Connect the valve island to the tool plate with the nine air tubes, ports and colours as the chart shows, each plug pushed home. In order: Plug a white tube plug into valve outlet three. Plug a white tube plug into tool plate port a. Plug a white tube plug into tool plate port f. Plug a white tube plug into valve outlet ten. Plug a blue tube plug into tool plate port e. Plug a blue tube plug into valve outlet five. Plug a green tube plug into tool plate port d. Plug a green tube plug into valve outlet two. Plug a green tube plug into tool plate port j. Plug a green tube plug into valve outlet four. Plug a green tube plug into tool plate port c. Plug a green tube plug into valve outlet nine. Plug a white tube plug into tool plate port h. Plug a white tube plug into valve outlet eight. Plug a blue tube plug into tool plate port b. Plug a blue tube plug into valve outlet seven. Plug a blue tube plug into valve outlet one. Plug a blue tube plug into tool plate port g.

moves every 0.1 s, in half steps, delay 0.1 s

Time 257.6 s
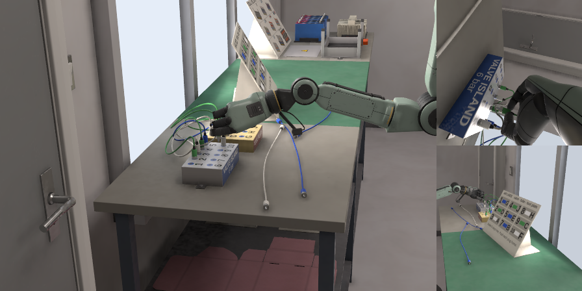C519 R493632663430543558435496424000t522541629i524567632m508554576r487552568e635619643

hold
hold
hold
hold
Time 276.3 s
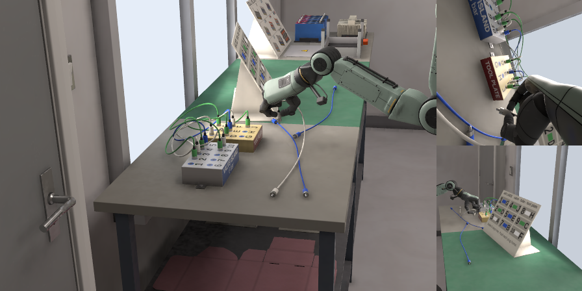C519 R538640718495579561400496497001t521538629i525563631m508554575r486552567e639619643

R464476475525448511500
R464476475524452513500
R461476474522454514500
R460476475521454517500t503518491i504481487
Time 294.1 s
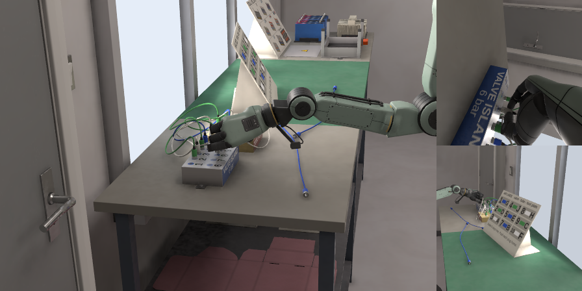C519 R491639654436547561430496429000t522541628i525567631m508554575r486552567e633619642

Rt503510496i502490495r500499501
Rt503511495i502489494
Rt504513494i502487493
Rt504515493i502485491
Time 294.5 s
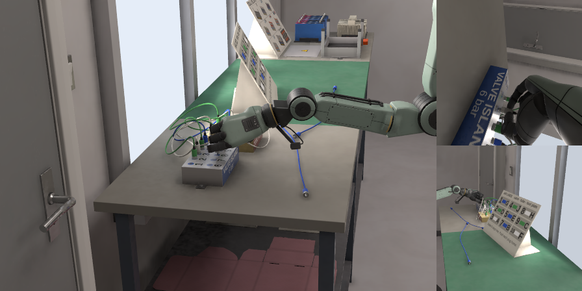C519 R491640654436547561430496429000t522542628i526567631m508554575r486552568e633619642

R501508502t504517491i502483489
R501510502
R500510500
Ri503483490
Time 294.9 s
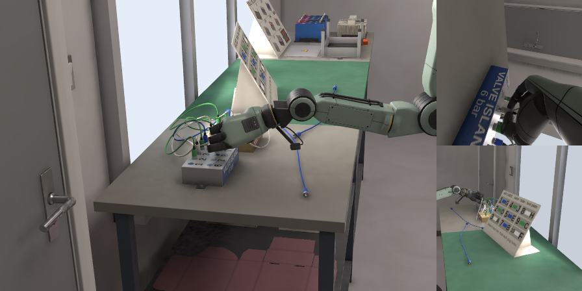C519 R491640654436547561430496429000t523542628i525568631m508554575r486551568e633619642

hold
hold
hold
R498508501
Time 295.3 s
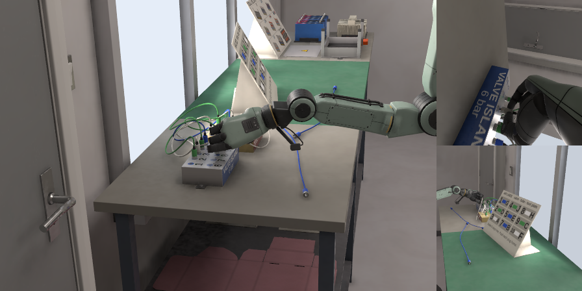C519 R491640654436547561430496429000t523542628i525567631m508554575r486551568e633619642

R499514503
R501518502
R504524503
R504528503
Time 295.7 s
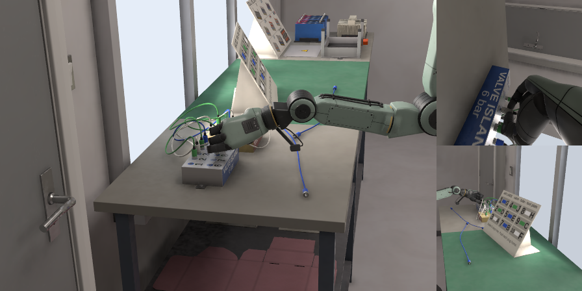C519 R491641654436546561430496429000t522542628i525568631m508554575r486551568e633619642

R502532504
R502528504
R503528501t503516492
hold
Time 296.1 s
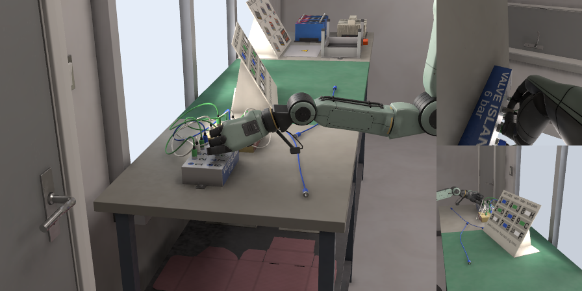C519 R491642655435546561430495429000t521542628i524568631m508554575r486551568e633619642

hold
hold
R500512500
R499502498t504512494i503487492
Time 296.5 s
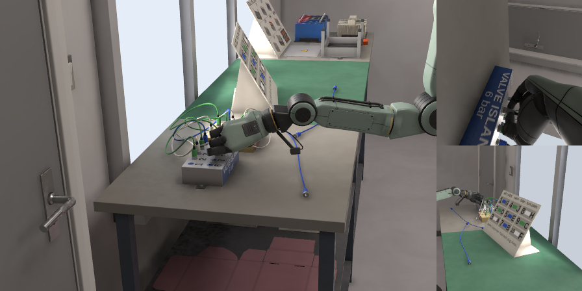C519 R491643655436546561430495429000t520543628i524568631m508554575r486551568e633619642

R497500499t501504498i501495497
Rt499500500i499500500
Rt499500499i499501500
R500502500t499499499i499501500
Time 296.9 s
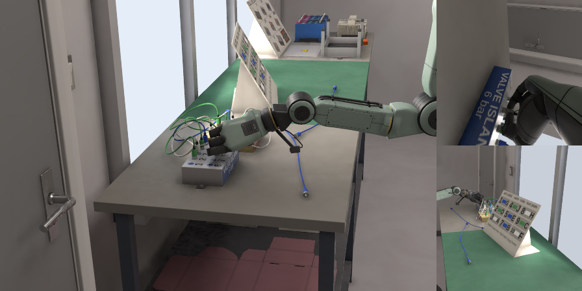C519 R491642654436547561430496429001t520541628i525568631m508554575r486551568e632619642

Ri500501500
Rt500497500i499503500
Rt501494501i499508500m500499504r500499503
Rt502494501i499507499m500498508r500498507
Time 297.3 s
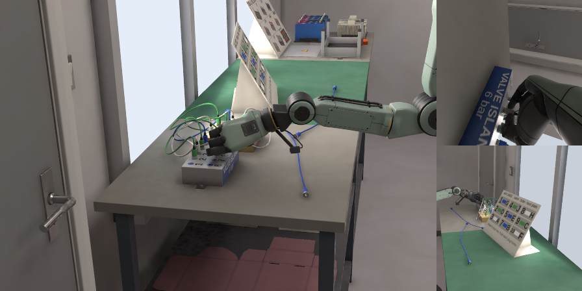C519 R490643654436547561430496429005t519539627i524571631m508554575r486551568e633619642

Rt502498501m500499510r500497508
Rt502501501i500500499m500500508r500498507
Rt501503500i500499500m500500506r500499505
R500498500m500500504r500500503
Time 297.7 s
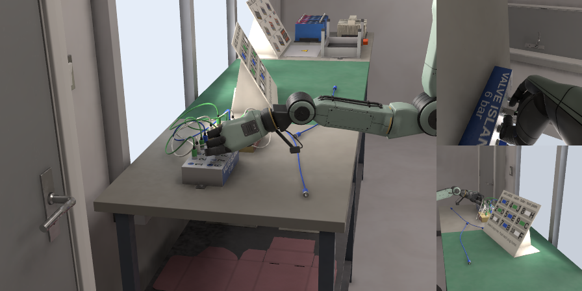C519 R490643654436547561430497429010t522535629i523576630m508552586r486548577e633619642

hold
R502498499r500500501
R510488493
R519474484
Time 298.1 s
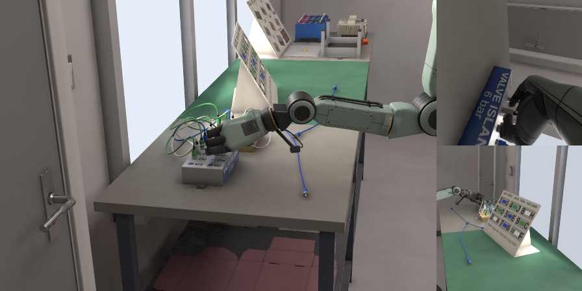C519 R491642654436547561430497429008t522537628i523576631m508552589r486548579e633619642

R528462476499502498500
R537458476496504497500
R540468497491512491500
R539486522484520485500t500497501i500502500
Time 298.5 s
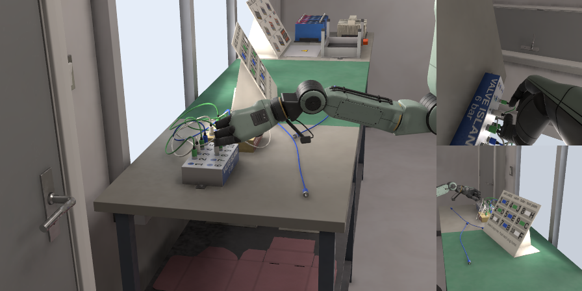C519 R498634650439550561428496431007t522537628i523576631m508552589r486548580e637619642

R540502548475528481500t500496501i499504500
R543512568467534476500t500496500
R547514577462538476500i500502500
R552516579460542477500
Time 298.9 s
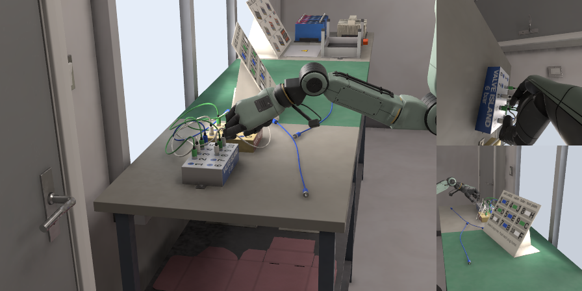C519 R508636661461571559414496449013t522534629i523580631m508552589r486548580e637619642

R553516581458542480500
R553514581457542485500
R556514582456542487500
R559516583456542490500
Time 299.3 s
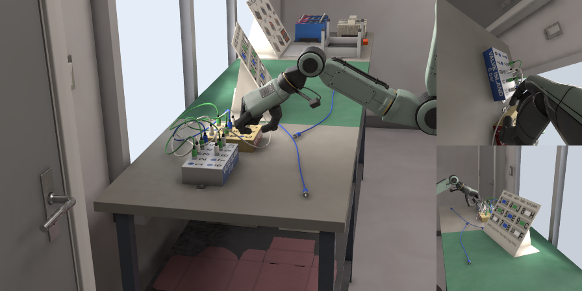C519 R522640678488591540402497479014t522533628i523580631m508552589r486548580e634619644

R561514584457540493500
R564510580459536497500
R563506579461536501500
R562502577464536504500
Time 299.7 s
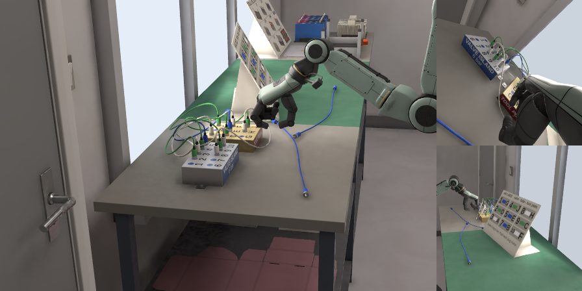C519 R536643695499600509400498509014t522533628i523580631m508552589r486548580e633619647

R562500577463536506500
R562500577464536508500
R562500577466536512500
R562500575467536513500
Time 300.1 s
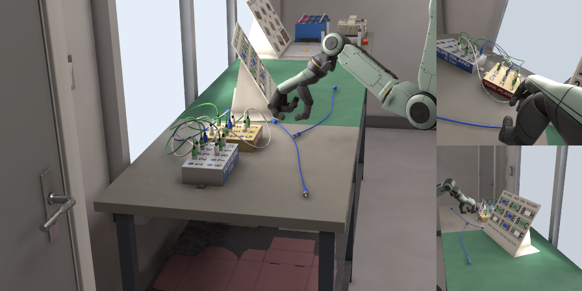C519 R549643711491598481407499536014t522533628i523580631m508552589r486548580e633618651

R559500570469536514500
R549504559475530514500
R535512541481524511500
R516524519488516508500
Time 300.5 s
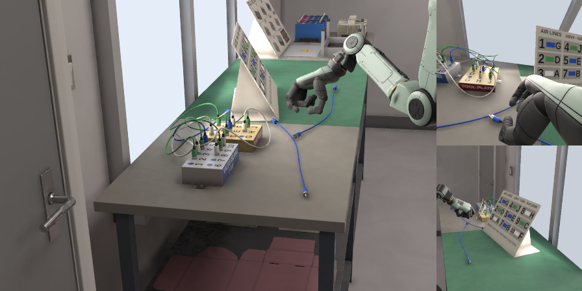C519 R560643725474590464419499558014t522533628i523580631m508552589r486548580e635618655

R503530501495508504500
R498520496
hold
hold
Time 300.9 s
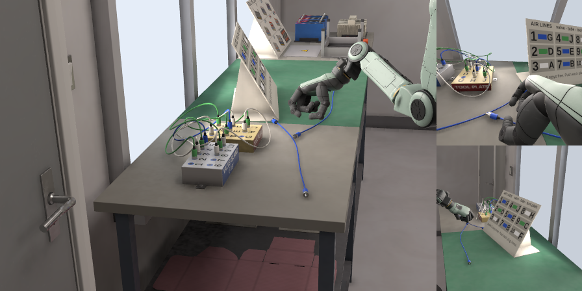C519 R561647725469587462422499563014t522533628i523580631m508552589r486548580e636618654

R497502499
R488514488
R480528476499500498500
R478536473
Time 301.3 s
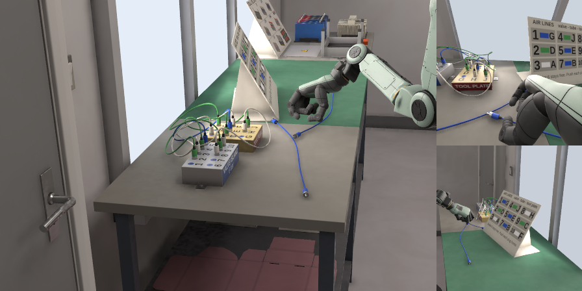C519 R560650724469587462422500563014t522533628i523580631m508552589r486548580e636618653

R481536478502500499500t500501500i500498500
R486532484i500498499
R491526491500500500500t501506498i501494497m500500498r500501498
R495518494t500502500i500498500m499500500r500501500
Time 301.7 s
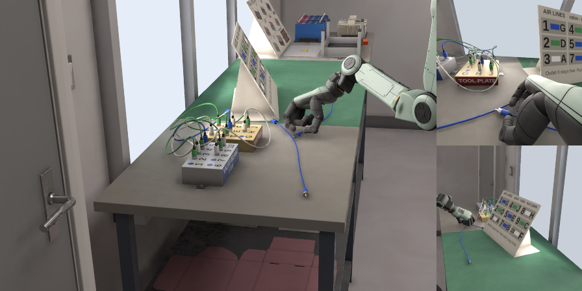C519 R556657719470588462422500562012t522534628i523578630m508552589r486548580e637619649

R498514496t500503499i500497499m499500500r500500499
R499508498t501506498i501494498m500500497r500500497
Rt500500501i500501501m500500501r500499501
Rt500501500i500498500m501500500r500500501
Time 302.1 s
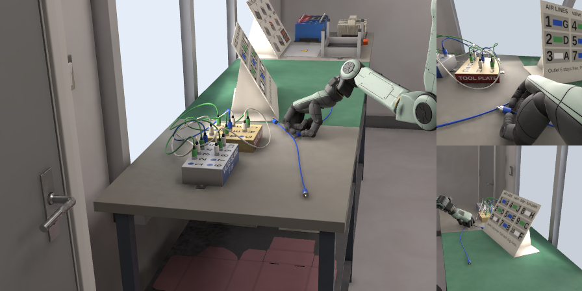C519 R555660719470588462422500562003t523540627i524573628m508552587r486549577e637619648

Rt499497502i499501502m500500503r500500503
Rt499502501i500497501r500500501
Rt499503501i500496501
Rt500504501
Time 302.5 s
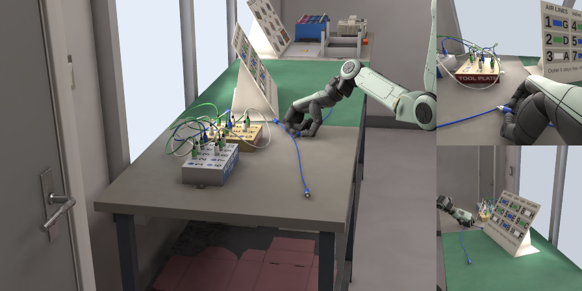C519 R555660719470588462422500562003t522540628i524573630m508552590r486548580e637619648

Rt500504500i501495500
Rt500502499i501497498m500501499
Rt501509496i502490495m500500497r500500497
Rt502515492i503485491m500500496r500500496
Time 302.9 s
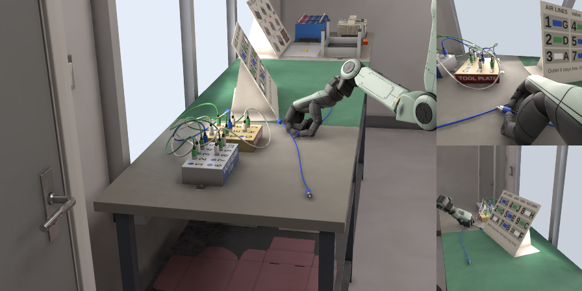C519 R555660719470588462422500562000t523542628i525570631m508552589r486548580e637619648

R500500500t502517492i503484491m500500496
R500494500m500500496r500500496
R500484500t501515492i501486492m500500496
R500472500t501511495i502489495m500500496r500500497
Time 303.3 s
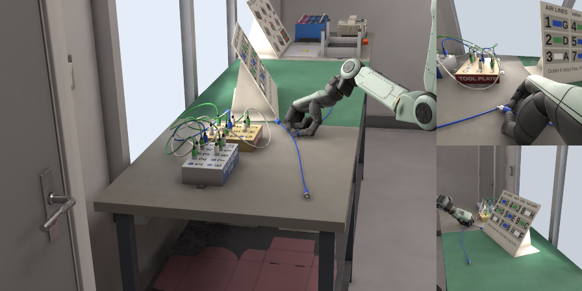C519 R555659719470588462422500562000t523543628i524569630m508552584r486548574e637619648

R500466500t501507497i502492497m500500496r500501497
R500476500m500500496r500501497
Rm500500496r500501497
R498500501i501492496m500501497r500501497
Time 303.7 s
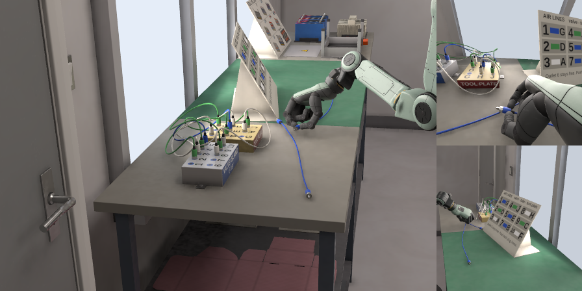C519 R555653719470588462422500562000t522543629i525569631m508552578r486549571e637619649

hold
hold
Rm500501499r500502499
hold
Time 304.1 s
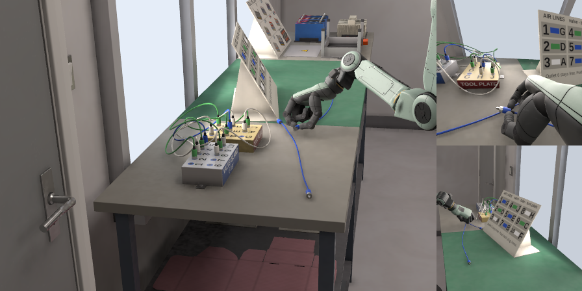C519 R555653719470588462422500562000t522543629i525569631m508553576r486550568e637619649

hold
hold
hold
R488484493506494495500
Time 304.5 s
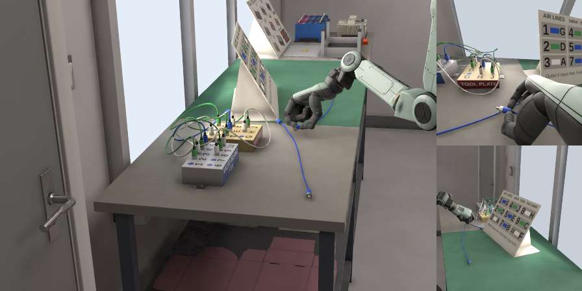C519 R555653719470588462422500562000t522543629i525569631m508554575r486552567e637619649

R474466486515486491500
R454450477525478484500t501509495i501491495
R440438471535472479500t502511494i502489494
R433430470541468479500t502513493i502487493
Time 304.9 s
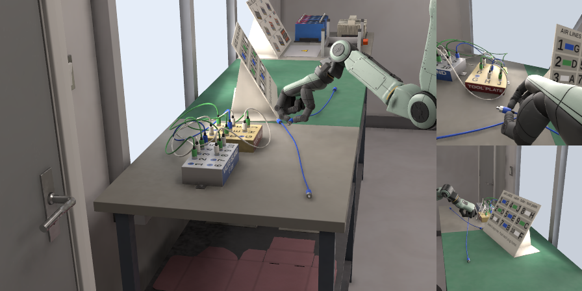C519 R548645715483595473415499552000t522543629i524569631m508554575r486552567e635619651

R429432471544466481500t502514492i503486492
R426438475546466485500t502516491i503485491
R427444477548466489500t502515492
R427452481549466492500t501511494i500489494r500500499
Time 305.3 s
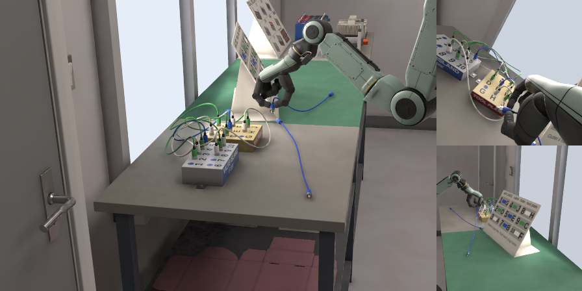C519 R533631711499600506404497528000t523543628i526568631m508554575r486552567e624617656

R429460485548468495500t501508496i501492496m500500499
R431468488550468499500t501510495i501490495
R430474493552468502500t502512494i502489494m501500500
R432482496552468507500t502514493i502487493m500500501r500500501
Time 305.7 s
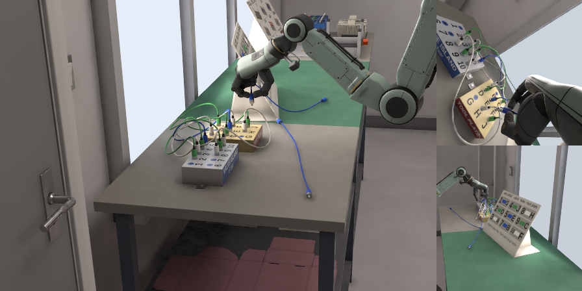C519 R517622709496590544400495501000t522543628i524568631m508554575r486552567e615615656

R432488501551468509500t502515492i503486492
R435498506551468514500t502517491i503484491
R436508510550468517500
R442520514545472516500i501484490
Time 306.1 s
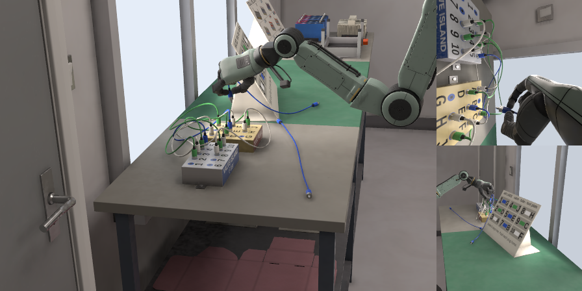C519 R501619711476566571404493475000t523543629i527568631m508554576r486552567e615615652

R451534514539476517500
R469556510524482513500
R487568506511490508500
R497562504504496505500
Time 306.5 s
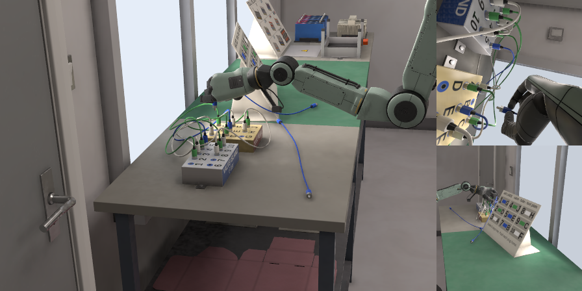C519 R490627713459544580410492458000t522543629i524568631m508554576r486552567e618616651

R503546501
R504526500t503515492i503486492
Rt502513493i503487493
Rt502515492i502485492
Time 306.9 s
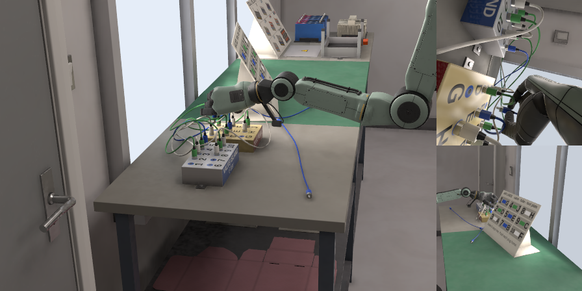C519 R490634713458543580410491457000t522543629i526568631m508554576r486552567e620617650

Rt502517491i501484490
Rt503518491i502483490
hold
Rt503518490
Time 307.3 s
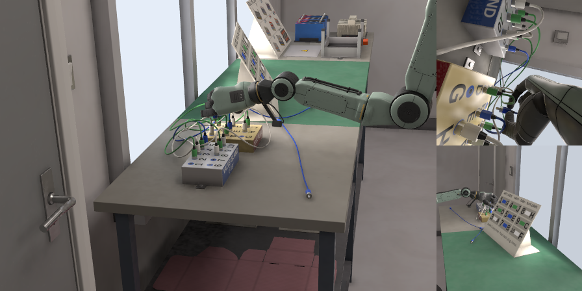C519 R490635713458543580410491457000t521543629i525568631m508554576r486552567e620617650

hold
hold
hold
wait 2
R500512500
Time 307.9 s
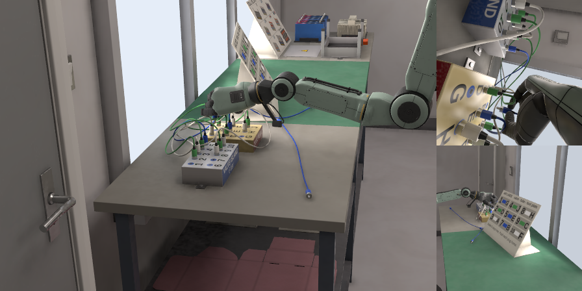C519 R490635713458543580410491457000t521543629i524568631m508554576r486552567e620617650

R502522499503500501500
R501524497
R501522497
R500520500
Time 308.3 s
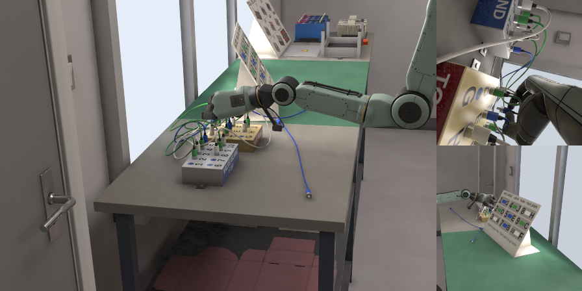C519 R490638713457542580410491457000t520543629i524568631m508554576r486552567e621617650

R500522500
R501522497
R501520497
R504516498
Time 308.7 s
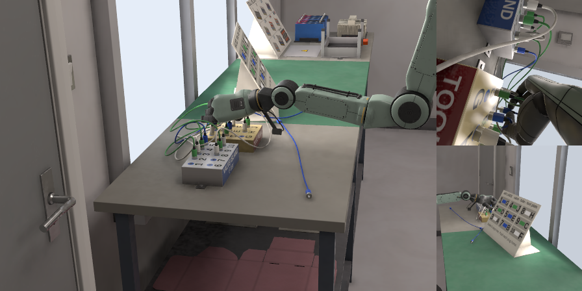C519 R490640713457542580410491457000t520543629i524568631m508554576r486552567e621617650

R504512498
hold
hold
hold
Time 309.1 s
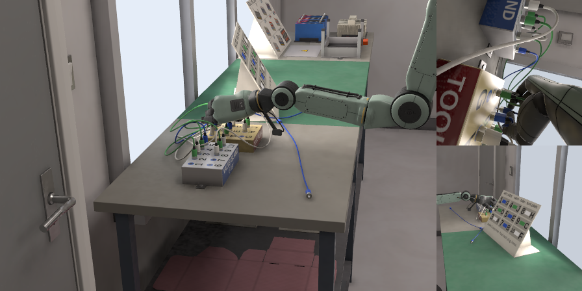C519 R490641713457542580410491457000t520543629i524569631m508554576r486552567e621617650

R501506497
R501500497
R503498496
R504498494
R504502494
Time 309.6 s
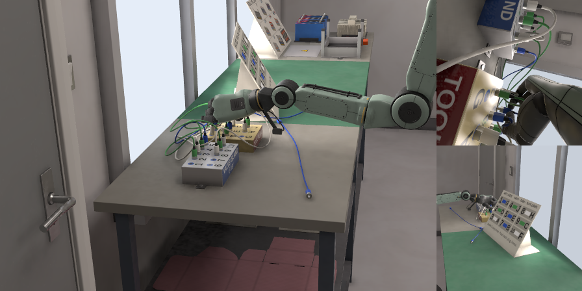C519 R490640713457542580410491457000t520543629i524568631m508554576r486552567e621617650

R502508495
R502512495
R501514497
R501514497
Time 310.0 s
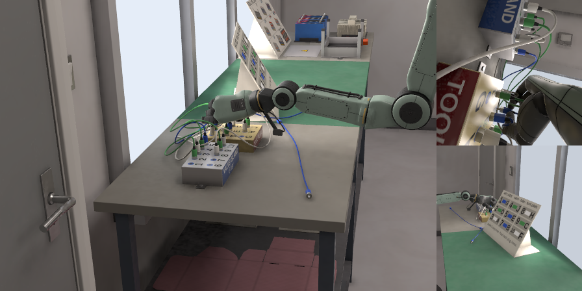C519 R491641713457542580410491457000t520543629i524569631m508554576r486552567e621617650

hold
hold
hold
R501504497
R502500499
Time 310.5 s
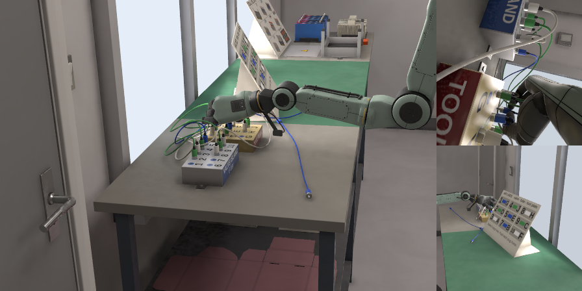C519 R491641713457542580410491457000t520543629i524569631m508554576r486552567e621617650

R500496500
R499496503
R495500504
R495506504
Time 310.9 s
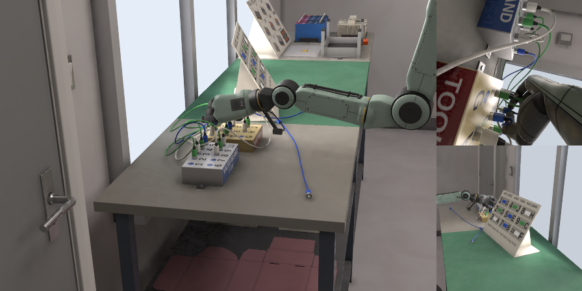C519 R490640713457542580410491457000t521543629i524568631m508554576r486552567e621617650

R497512504
R498514501
R500510500
hold
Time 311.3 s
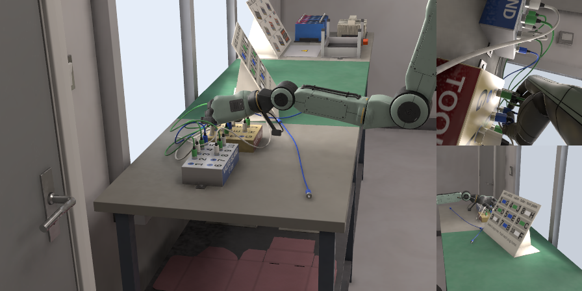C519 R490641714458542580410491457000t520543629i524568631m508554576r486552567e620617650

hold
hold
R500512500
R500514500
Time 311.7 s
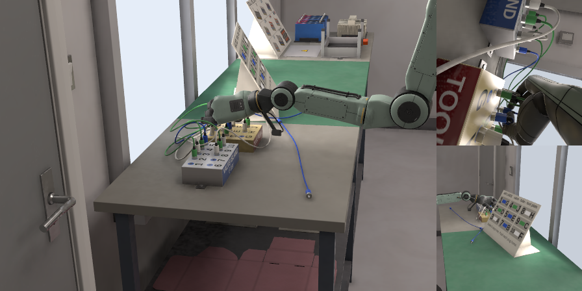C519 R490641714458542580410492457000t520543629i524568631m508554576r486552567e620617650

hold
hold
R500506500
R500500500
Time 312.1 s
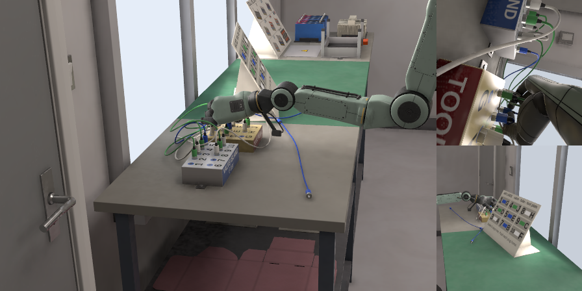C519 R490642714458542580410491457000t520543629i524568631m508554576r486552567e620617650

R500496500
R501492497
R505494496
R507498492
